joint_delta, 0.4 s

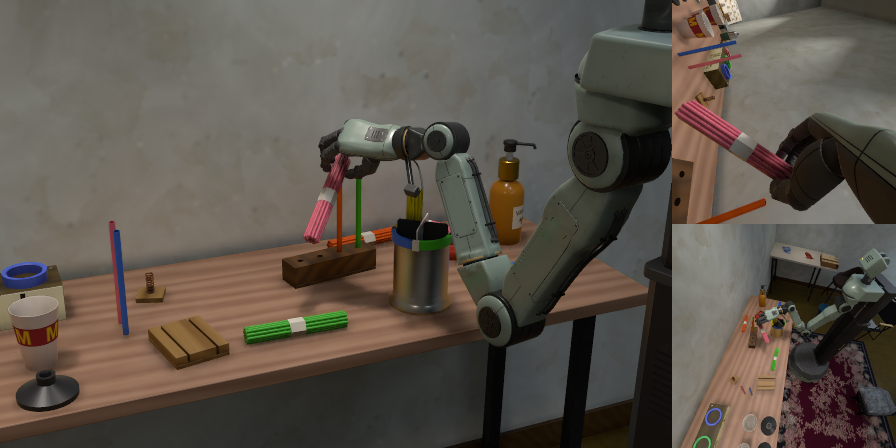R joints 6 23 127 25 -75 -49, 710 24 265, 76 -13 -64, 54 68 50, 28, tips 19 32 148, 31 79 150, 9 80 150, -13 45 71. Torso joints 523. Camera -665 1116 814, 73 -58 -36, -62 -79 0

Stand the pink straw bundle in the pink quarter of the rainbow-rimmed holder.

R631498587730418349485t501514497i499492498m500493498r500500500
